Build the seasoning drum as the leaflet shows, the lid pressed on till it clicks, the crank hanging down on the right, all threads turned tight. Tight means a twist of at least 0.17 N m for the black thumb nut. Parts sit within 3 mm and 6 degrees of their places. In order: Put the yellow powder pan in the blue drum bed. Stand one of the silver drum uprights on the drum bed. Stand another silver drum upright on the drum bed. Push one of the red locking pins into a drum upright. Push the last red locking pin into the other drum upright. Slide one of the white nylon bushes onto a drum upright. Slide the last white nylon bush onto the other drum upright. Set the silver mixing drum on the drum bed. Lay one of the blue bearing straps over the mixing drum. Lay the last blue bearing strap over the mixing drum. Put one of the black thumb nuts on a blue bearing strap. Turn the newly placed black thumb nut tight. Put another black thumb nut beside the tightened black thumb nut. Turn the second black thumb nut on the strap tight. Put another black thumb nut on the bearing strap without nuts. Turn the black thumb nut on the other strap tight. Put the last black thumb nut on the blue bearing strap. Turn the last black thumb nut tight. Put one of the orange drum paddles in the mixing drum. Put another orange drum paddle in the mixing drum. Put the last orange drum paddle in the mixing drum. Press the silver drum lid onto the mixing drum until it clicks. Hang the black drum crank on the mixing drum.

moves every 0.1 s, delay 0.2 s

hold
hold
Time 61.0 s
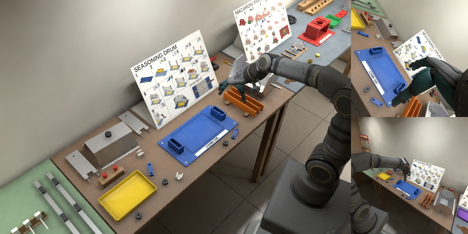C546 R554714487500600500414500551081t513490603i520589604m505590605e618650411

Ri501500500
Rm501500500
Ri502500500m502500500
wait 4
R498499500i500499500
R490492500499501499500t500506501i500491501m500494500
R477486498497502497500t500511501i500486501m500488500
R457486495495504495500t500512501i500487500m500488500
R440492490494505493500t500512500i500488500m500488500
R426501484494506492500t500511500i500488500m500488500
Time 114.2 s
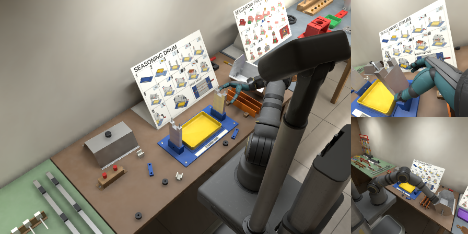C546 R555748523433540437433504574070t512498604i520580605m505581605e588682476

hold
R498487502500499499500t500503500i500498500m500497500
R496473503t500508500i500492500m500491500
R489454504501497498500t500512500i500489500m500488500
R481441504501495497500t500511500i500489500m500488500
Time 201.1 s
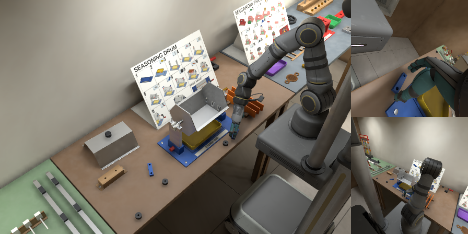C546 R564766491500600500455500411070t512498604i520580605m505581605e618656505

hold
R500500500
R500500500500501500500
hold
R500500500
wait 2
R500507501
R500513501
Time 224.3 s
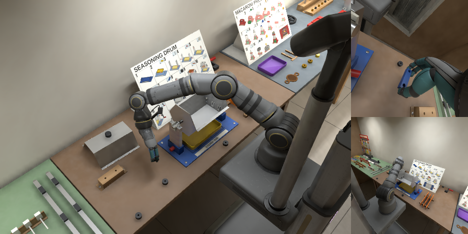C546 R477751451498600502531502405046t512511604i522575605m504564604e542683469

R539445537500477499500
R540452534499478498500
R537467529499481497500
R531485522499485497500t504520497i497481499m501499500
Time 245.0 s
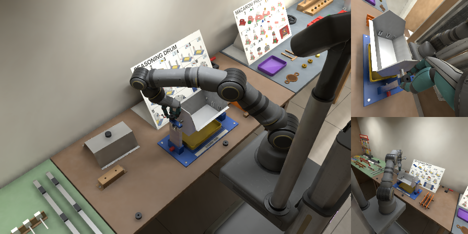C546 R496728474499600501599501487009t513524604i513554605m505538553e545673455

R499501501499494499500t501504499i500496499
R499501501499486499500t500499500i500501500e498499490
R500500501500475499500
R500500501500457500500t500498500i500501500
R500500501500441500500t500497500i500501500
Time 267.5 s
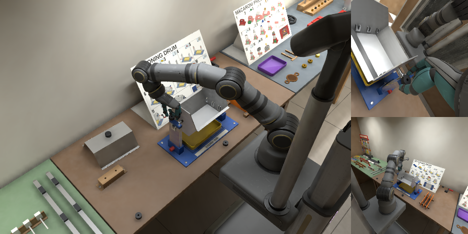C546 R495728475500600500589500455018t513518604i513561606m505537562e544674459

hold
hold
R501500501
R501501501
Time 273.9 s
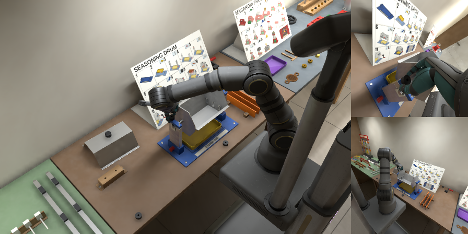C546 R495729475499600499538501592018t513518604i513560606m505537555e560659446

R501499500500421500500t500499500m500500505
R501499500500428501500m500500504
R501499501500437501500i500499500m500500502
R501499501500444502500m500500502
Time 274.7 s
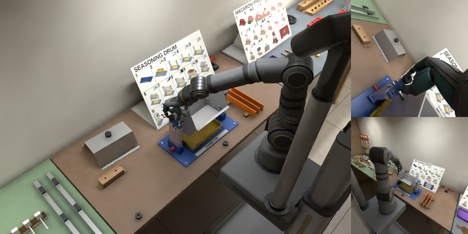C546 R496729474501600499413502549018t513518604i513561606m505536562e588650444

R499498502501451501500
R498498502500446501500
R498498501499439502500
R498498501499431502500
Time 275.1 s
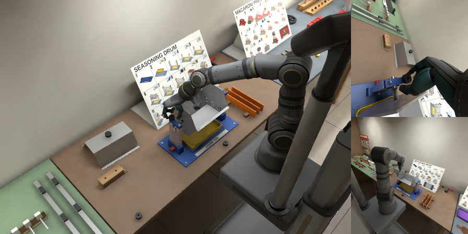C546 R496729474502600500400502503018t513518604i513560606m505536562e587650446

R498498501499425502500
R499499501499421502500
R500500501499420501500
R501501501499420500500e444533524
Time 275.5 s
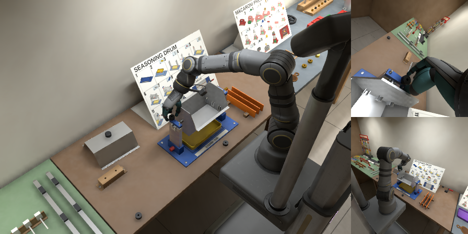C546 R495728474501600501423501437018t513518604i513560606m505536562e576653451

R502501501499420500500
R501500501499420499500
R501500501500420499500
R501500501500420499500
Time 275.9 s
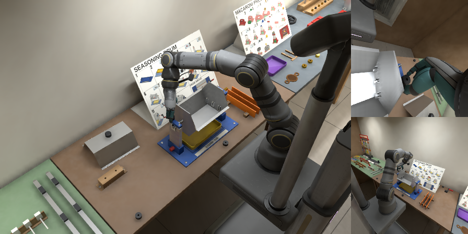C546 R495729474499600501496500400018t513518604i513560606m505536562e559662459

R501500501500426499500
R501500501500437499500
R500499501500454499500e490510496
hold
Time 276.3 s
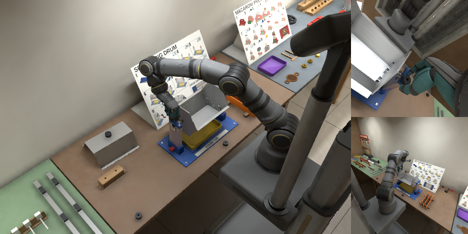C546 R496729474499600500571500430018t513518604i513560606m505536562e547672461

R500499501501487500500
hold
hold
R501500500500500500500
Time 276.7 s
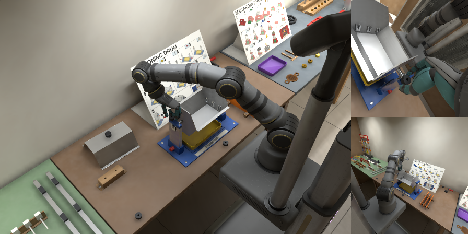C546 R495729475500600500589500455018t513518604i513560606m505536562e545674460

hold
Rt500501500i500497499
R501500501500502500500t500504500i500494499
R501500501500505500500i500495500
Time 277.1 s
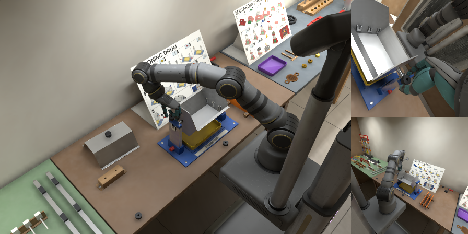C546 R495729474500600500590500455018t513518604i513560606m505536562e545674460

R501500501500512500500t500504500
R500500501500522500500t500504500i500501500
R500500501500539500500t500502499i500497499
R500500501500556500500t501507499i501491498m500500498
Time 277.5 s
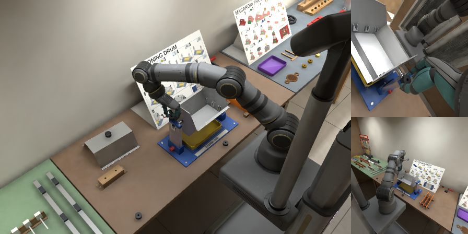C546 R496729474500600500586500450012t513521604i513556606m505536562e545674460

R501499501500569500500t502511497i502486496m500500497
R501499501499576500500t502511497
R501499501499580500500t502512497i502487496m500500497
R500499501499581501500
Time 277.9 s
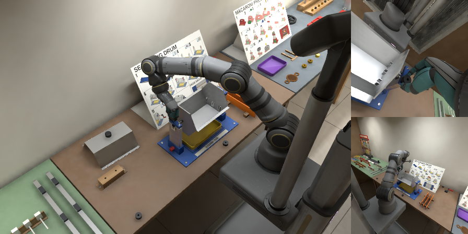C546 R495729474500600501546501411009t512523604i513554605m505536560e549671463

R501498501499581501500m500500497
R501499502499581501500
R501499502499581500500
R501499502500580500500i501489496m500500498
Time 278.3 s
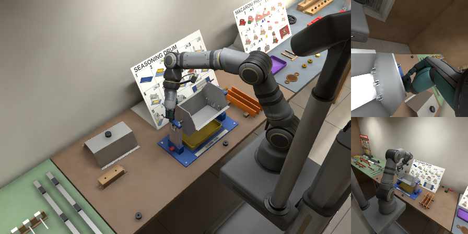C546 R495729474500600500464500407009t512523604i514553605m505537557e562660460

R501499502500575500500
R502499501500569501500
R502499501500563501500t503512497m500501498
R501499501500556501500
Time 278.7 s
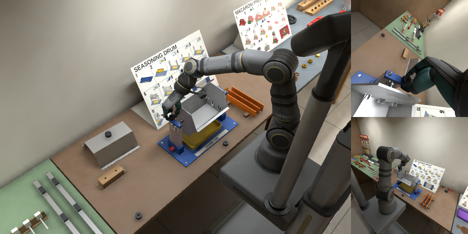C546 R495729474501600500407501464009t512524604i514553605m505537555e578652451

R500499500501550501500
R499499499501545501500
R499499499501544501500
R499499500501545501500
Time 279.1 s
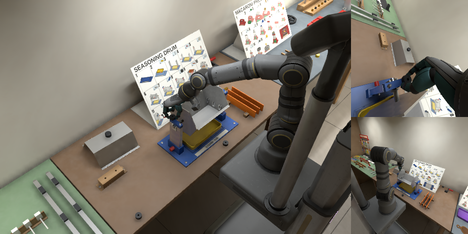C546 R496729475501600499403502523009t512524604i514554605m505538553e587650445

R499499501501548501500
R499499502502552500500
R499499502502561500500
R499499502502569500500
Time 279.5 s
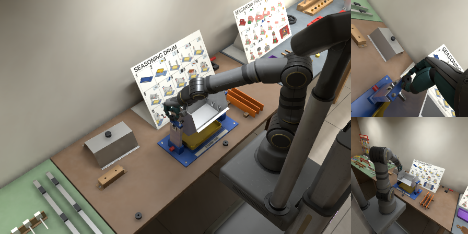C546 R496729474501600498425502566009t512525604i513554605m505538553e588650444

R499499502502576500500
R500499501502576499500e442519508
R500499501502567499500
R501499500502552498500
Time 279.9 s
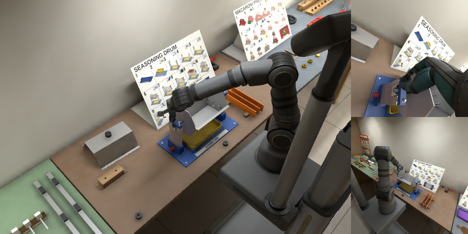C546 R495729474499600498486502599009t513524604i513554605m505538553e577652446

R501499500502533499500t504512497
R501499500501517499500
hold
hold
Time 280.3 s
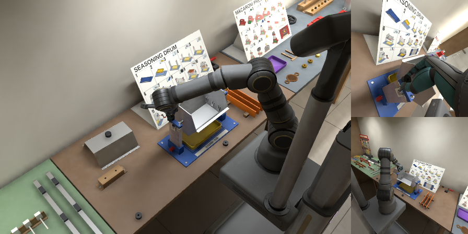C546 R495729474500600500539500592009t513524604i513554605m505538553e563657448

hold
hold
R500499501500498500500t501508498i501491498
R500498501500494500500t500502499i500497499
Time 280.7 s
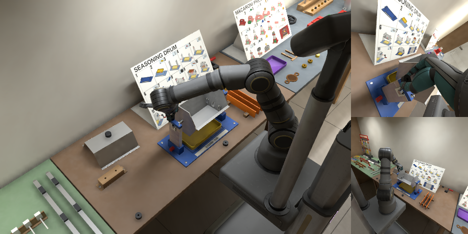C546 R496729474500600500542500591009t514524604i513554605m505538553e562658448

R500498501500486500500t500499500i500501500
R500498501500475500500t500499500i500501500
R501499502500457500500t500498500i500501500
R501499501500441500500t500498500i500502500
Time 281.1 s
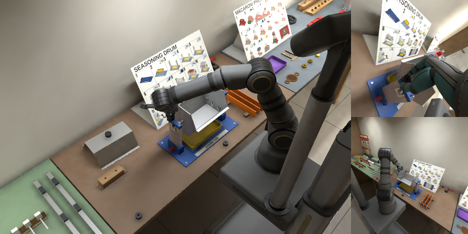C546 R495729474500600500535500594011t514523604i513556605m505538553e563657448

R501499501500429500500t500497500i500502500
R501499500500425500500i500501500
R501499500500429500500t500498500m500500501
R501500500500436501500i500501500m500499504
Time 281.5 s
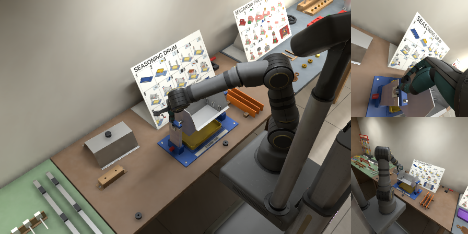C546 R495729475500600499476501597015t514520604i513558605m505538553e574653446

R501499501500443501500t499499500i500502500m500500505
R500499502500449502500m500500505
R500498503500453502500m500500503
R500498503500456502500m500499503
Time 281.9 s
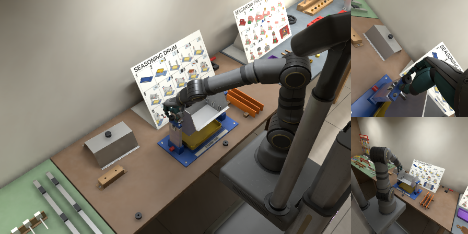C546 R496729474502600499420502560017t514519604i513559605m505537557e587650444

R499498503501455501500
R499498502500451501500m500500502
R498499501500446501500
R498498501499439502500m500500501
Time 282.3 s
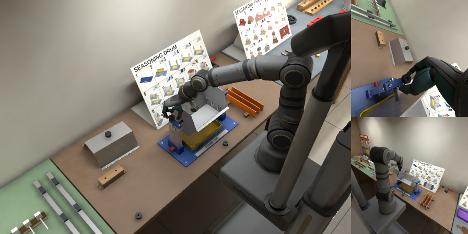C546 R496729475502600500402502517017t513518604i513560605m505536561e588650445

R498498501499432502500
R498498501499425502500
R499499501499421502500
R500500501498426501500
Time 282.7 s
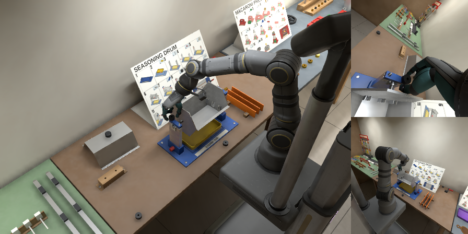C546 R496729475502600501411502455017t513518604i513560605m505536562e580651450

R501500501498437500500
R502500501499454500500
R502500501499473500500
hold
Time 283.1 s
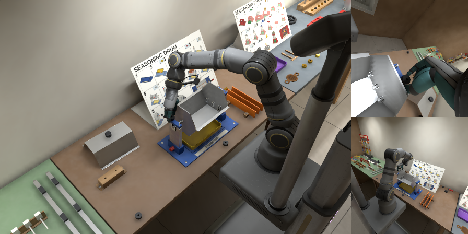C546 R495729474500600500466500406017t513518604i513560605m505536562e565658459

hold
hold
hold
R500500500500501500500t500503500i500498500
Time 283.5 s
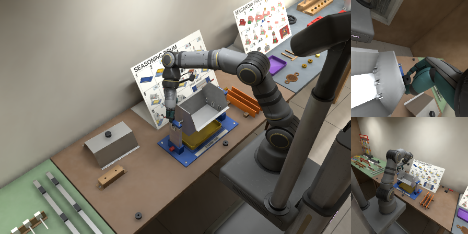C546 R496729475500600500482500402017t513518604i513560605m505536562e561661461

R500501500501502500500t500505500i500496500
R500500500501504500500
R500500501500506500500t500504500i500496500
R500500501500510500500t500499500i500496500
R500500501500515500500t500506499i500494499
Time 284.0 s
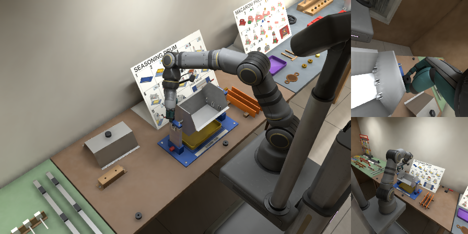C546 R495729474500600501480501402012t513522604i513557605m505536562e561661461

R501500501500522500500t501519494i502483494m500500498
R501499501500529500500t503530487i504473487m500500497
R501499501500534500500t504530486i505472486
R501499500500537500500t505531486i505471486m500500497
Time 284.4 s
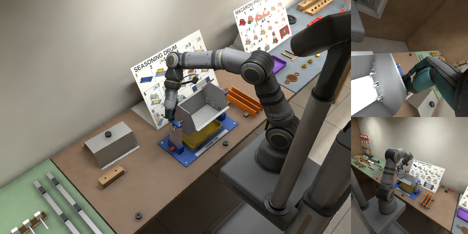C546 R495729474500600500464500407008t512525604i513554605m506536561e564659460

R501499500500537500500i504471485
R500499500500538500500m500500497
R500499501500538501500i505472486
R500499501500538501500
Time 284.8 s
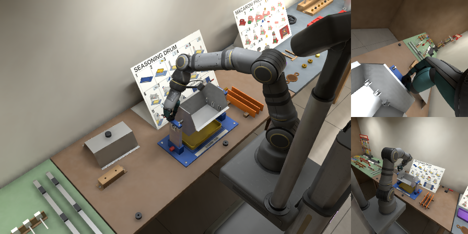C546 R495729474501600500432501427007t510525604i513553605m506536557e571655456

R500499501500537501500t508531485m500500498
R500499500500537500500
R500499500500537500500
R500499500500538500500t509531485m500501498
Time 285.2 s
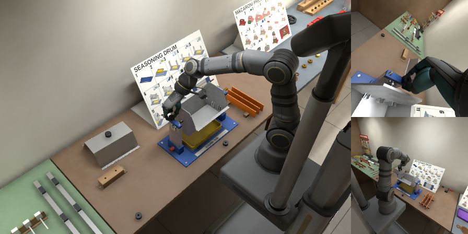C546 R495729474500600500409500460007t510525604i513553605m506536555e579652451

R500499501500538500500
R500499501500537500500
R500499501500530501500
R500499501500523501500
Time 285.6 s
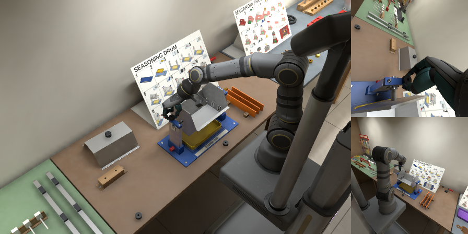C546 R496729474501600500400501498007t508526604i514553605m506537553e585650447

R500499501500517501500t513530485
R500499501500515500500
R500499501500514500500
R500499501500513500500
